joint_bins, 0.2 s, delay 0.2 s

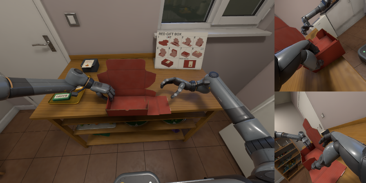R joints 17 50 -7 85 132 -74 -11, 531 -211 971, -41 86 -31, 85 48 22, 75, tips 17 -2 124, 27 90 125, 6 89 125, -16 90 121. L joints 84 66 -116 85 -8 50 68, 543 142 901, -2 -21 -98, 7 98 -21, 3, tips 17 -40 121, 25 -59 124, 6 -59 124, -14 -60 120. Torso joints 650. Base. Head -4 47. Camera 130 -6 1405, 68 -5 -73, -7 -100 0

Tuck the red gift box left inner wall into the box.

135 127 127 127 125 113 111 108 128 133 128 127 122 128 128 121 128 129 122 128 128 128 128 128 128 128 128 1 128 128 128 128 128 128 128 128 128 128 128 128 128 128 128 128 128 128
